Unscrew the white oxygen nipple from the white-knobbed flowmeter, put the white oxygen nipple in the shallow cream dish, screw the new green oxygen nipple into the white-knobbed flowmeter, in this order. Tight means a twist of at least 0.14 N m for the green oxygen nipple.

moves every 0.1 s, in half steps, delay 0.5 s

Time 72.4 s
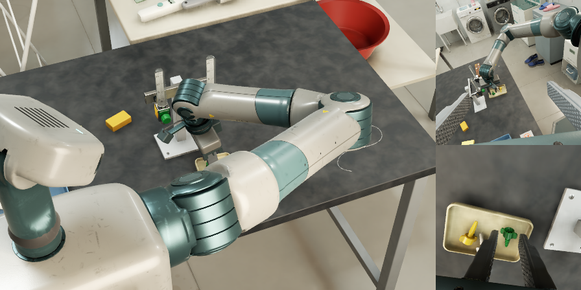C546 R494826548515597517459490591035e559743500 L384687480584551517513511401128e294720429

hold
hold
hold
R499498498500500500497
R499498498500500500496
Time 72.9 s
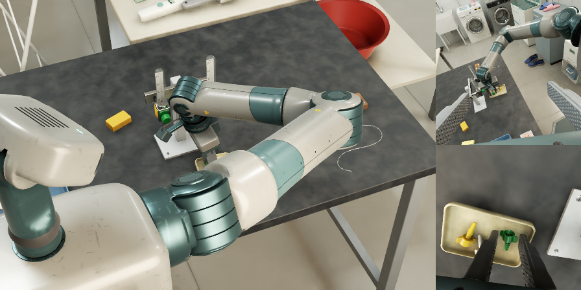C546 R494829549518598511459497591035e556745502 L384687479584551517513511401128e294720429

R499498498500500500497
hold
R500498497500500500497
hold
R500498497500500500497
hold
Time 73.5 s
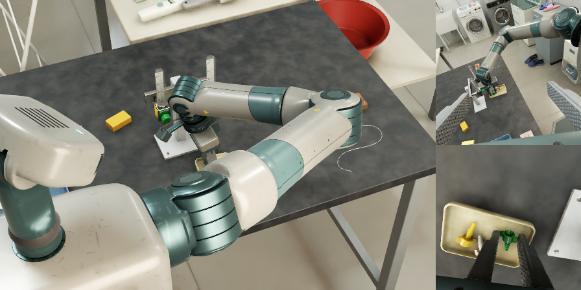C546 R494830549518598511459498591031e555745503 L384687479584551517513511401128e294720429

R500498497500500500497
hold
R500498497500500500497
hold
hold
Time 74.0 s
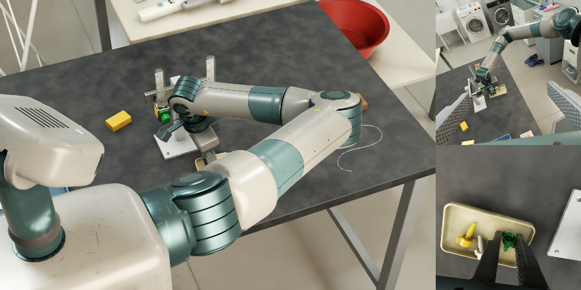C546 R494830549518598511459498591023e555745503 L384687479584551517513511401128e294720429

hold
hold
R499494498503500500491
R499490498505500503491
R497482497510500505491
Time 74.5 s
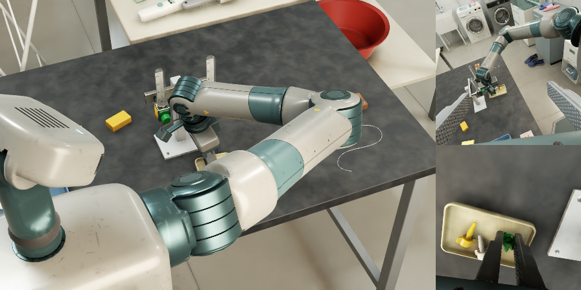C546 R494830549518598510459498591018e555745503 L384687479584551517513511401128e294720429

R498476494514500507500
R495470491518500509500
R494466490521500509500
R495464488521500509500
R497468487519500507500
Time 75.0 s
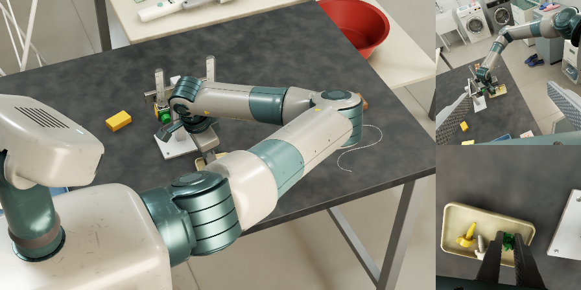C546 R494829549518598512459496591018e556744503 L384687480584551517513511401128e294720429

R499474490514500507500
R498482491510500505500
R498488494505500503500
hold
hold
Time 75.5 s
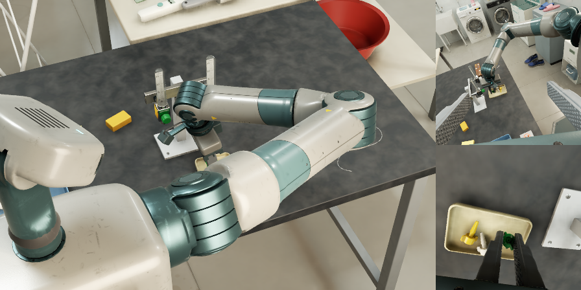C546 R493823548512596524459483590018e561742499 L384687479584551517513511401128e294720429

hold
R500498497503498503508
R500498497506496508500
R500498494511494519500
R499500493513494531500
